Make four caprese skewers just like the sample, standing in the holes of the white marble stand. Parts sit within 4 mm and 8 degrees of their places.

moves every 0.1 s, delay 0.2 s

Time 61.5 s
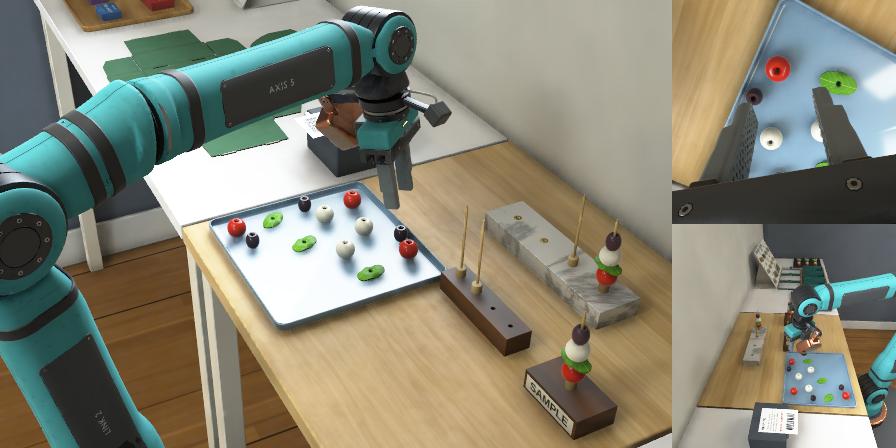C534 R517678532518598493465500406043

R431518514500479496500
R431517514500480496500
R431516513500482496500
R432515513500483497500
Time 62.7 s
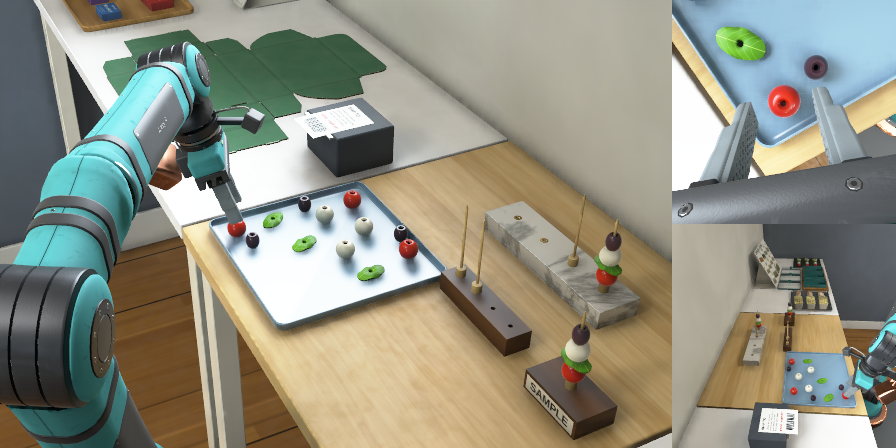C534 R462691545530595503512500401043

hold
R499510500
R499521500500500501497
R499528500
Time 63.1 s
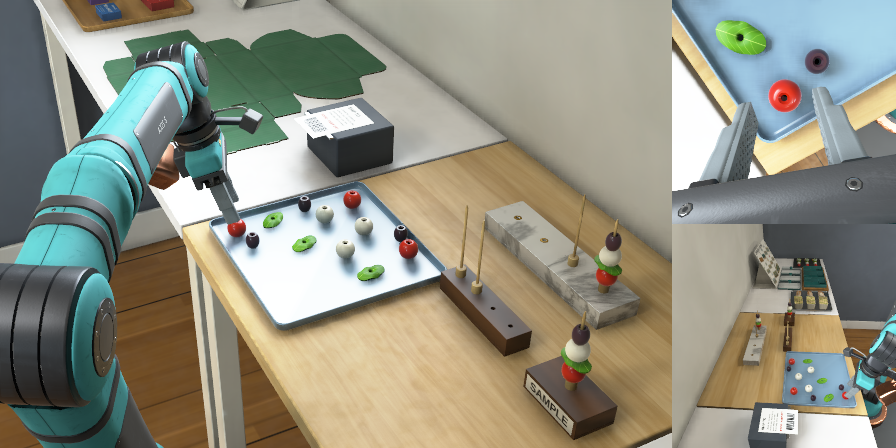C534 R462692545529596503511500401043

R499526501500500500497
R499517500
R499508500500500500497
hold
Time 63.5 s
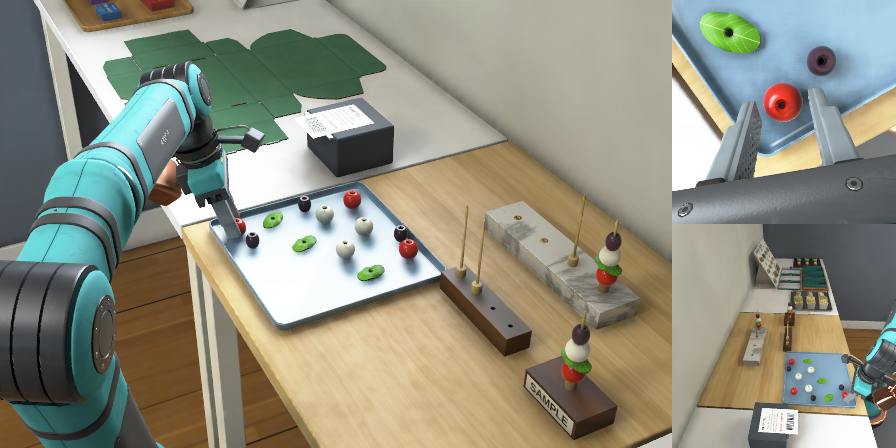C534 R462700545529596503511500401037

hold
hold
R499500500500500500497
R499500500500500500496
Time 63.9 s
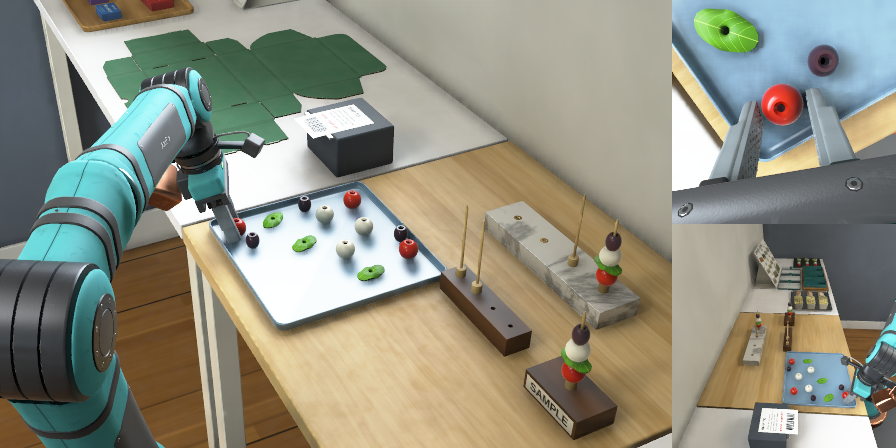C534 R462701545529596503511500401034

R499500500500500500497
hold
R500499500500500500497
hold
